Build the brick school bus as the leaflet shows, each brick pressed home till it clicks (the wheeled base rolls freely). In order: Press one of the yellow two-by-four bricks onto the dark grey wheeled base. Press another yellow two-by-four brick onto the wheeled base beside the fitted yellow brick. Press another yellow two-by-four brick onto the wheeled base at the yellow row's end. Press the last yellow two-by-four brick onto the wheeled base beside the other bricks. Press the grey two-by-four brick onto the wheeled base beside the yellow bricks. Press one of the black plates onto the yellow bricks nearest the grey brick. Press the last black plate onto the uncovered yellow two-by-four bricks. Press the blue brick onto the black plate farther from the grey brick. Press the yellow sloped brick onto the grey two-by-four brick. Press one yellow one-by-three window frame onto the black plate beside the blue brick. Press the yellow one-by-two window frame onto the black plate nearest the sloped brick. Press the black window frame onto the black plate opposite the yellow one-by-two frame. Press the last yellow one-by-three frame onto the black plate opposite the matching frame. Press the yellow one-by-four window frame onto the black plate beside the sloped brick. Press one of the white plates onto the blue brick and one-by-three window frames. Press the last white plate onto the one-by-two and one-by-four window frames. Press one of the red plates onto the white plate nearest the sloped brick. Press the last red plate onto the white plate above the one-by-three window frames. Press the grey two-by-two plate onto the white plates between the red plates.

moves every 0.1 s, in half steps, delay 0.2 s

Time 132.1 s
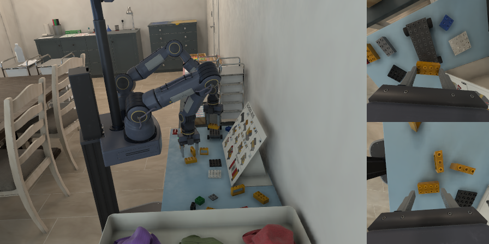C524 R494705596500600500598500520066e519583557 L533692662500600500590501455057e481575669

L507518569501462498500
L504528552500472500500
L502532528500486500500
L499522512500494500500
hold
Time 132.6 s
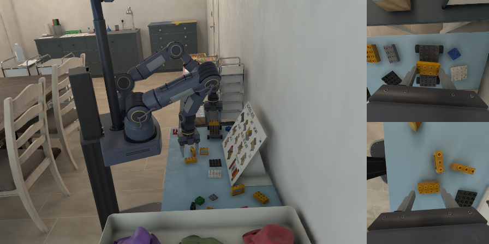C524 R494705596500600500598500520066e519583557 L535695678500600501599500485057e482579676

hold
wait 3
L500498497
hold
hold
hold
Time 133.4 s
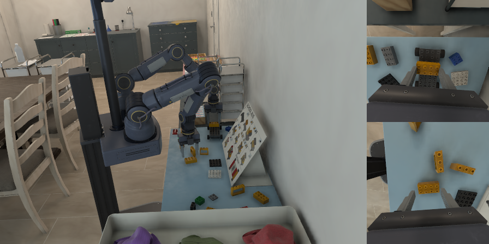C524 R494705596500600500598500520066e519583557 L535698680500600501599500489057e483581676

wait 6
R500514500500498500500 L500498503500498500500
R502526501 L502500507
R502526501 L502504507500498500500
R500516500501500498480 L500508503
R498508499 L498508499
